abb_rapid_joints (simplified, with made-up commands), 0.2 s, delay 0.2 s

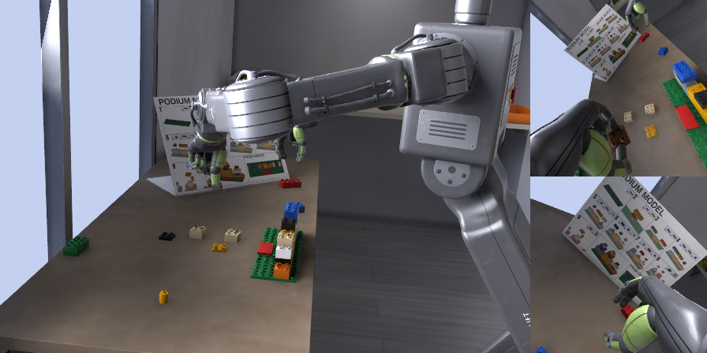R joints 60 66 -78 105 39 -62 72, 507 -351 870, -1 1 -100, 94 -33 -1, 45, tips 15 16 124, 24 76 125, 6 77 125, -10 41 66, -21 39 60. L joints 74 53 -88 105 79 -44 -3, 482 147 906, 1 -1 -100, -57 82 -1, 16, tips 17 -26 106, 17 -68 108, 6 -45 62, -10 -43 56, -22 -42 51. Torso joints 444. Base. Camera -128 1256 1293, 39 -88 -27, -91 -42 6
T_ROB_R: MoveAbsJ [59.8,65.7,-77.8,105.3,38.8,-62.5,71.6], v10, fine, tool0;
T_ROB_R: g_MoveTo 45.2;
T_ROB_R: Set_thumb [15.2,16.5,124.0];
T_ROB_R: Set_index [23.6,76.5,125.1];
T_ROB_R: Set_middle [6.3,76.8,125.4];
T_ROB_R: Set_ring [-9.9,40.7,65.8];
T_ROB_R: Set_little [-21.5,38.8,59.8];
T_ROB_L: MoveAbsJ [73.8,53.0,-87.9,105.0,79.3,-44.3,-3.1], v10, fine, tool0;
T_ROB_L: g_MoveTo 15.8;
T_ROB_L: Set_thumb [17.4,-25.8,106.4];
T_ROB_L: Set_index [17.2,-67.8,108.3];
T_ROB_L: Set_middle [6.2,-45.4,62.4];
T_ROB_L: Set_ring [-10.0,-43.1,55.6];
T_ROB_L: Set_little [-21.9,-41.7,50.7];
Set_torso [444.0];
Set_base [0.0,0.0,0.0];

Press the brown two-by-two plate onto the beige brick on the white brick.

T_ROB_R: MoveAbsJ [56.8,62.0,-76.8,87.6,37.6,-59.2,77.1], v400, fine, tool0;
T_ROB_R: g_MoveTo 44.7;
T_ROB_R: Set_thumb [15.2,16.6,124.0];
T_ROB_R: Set_middle [6.3,76.8,125.5];
T_ROB_R: Set_ring [-9.9,40.7,65.1];
T_ROB_R: Set_little [-21.3,38.8,59.8];
T_ROB_L: MoveAbsJ [70.5,55.0,-91.2,115.3,85.7,-43.8,-22.3], v300, fine, tool0;
T_ROB_L: g_MoveTo 0.7;
T_ROB_L: Set_thumb [18.1,-36.2,102.0];
T_ROB_L: Set_index [18.7,-58.1,104.5];
T_ROB_L: Set_middle [6.2,-45.4,62.3];
T_ROB_L: Set_ring [-10.1,-43.4,55.5];
T_ROB_L: Set_little [-21.5,-41.7,50.6];
